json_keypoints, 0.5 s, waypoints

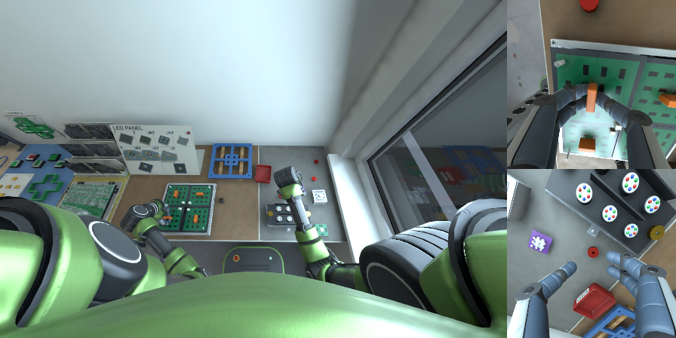R 430 -169 955, -3 4 -100, -62 78 5, 43, tips 0 -30 145, 12 29 147, -12 30 147. L 306 428 908, -6 1 -100, 100 -1 -6, 5, tips 0 12 144, 12 -11 146, -12 -10 146. Base. Head 0 60. Camera 99 1 1756, 50 0 -87, 0 -100 0
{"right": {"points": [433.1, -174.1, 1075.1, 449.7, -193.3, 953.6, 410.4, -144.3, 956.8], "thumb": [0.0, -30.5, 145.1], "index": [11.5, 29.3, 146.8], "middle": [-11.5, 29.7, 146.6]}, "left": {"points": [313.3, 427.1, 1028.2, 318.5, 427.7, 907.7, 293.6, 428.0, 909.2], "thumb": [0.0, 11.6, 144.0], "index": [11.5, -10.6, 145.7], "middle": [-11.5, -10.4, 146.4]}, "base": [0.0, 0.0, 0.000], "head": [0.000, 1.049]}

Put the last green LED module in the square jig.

{"right": {"points": [434.2, -174.2, 1075.1, 449.4, -193.4, 953.5, 410.8, -144.0, 957.1], "thumb": [0.0, -29.8, 145.1], "index": [11.5, 30.1, 146.8], "middle": [-11.5, 30.1, 146.9]}, "left": {"points": [313.0, 425.8, 1016.2, 316.0, 425.7, 895.9, 296.1, 426.0, 897.0], "thumb": [0.0, -20.4, 123.0], "index": [11.5, 17.5, 129.6], "middle": [-11.5, 17.6, 130.0]}, "base": [-0.2, 0.1, -0.001], "head": [-0.001, 1.049]}
